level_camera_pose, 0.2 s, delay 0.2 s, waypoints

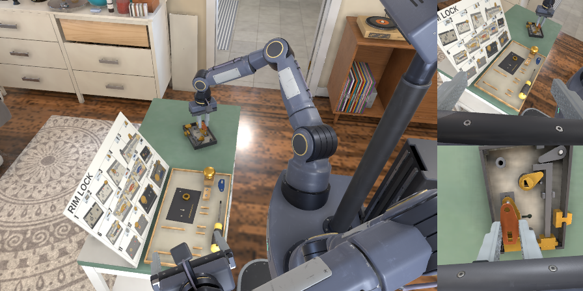R -46 904 1076, 0 100 0, -92 0 -40, 22. L -44 557 296, -22 50 84, 94 -11 32, 110. Base. Camera 948, 2 69 72, 100 -3 0
R489726519500600500408500460022 L489639324478550584594489532110 B500500500

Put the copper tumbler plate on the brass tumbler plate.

R489728519500600500408500460000
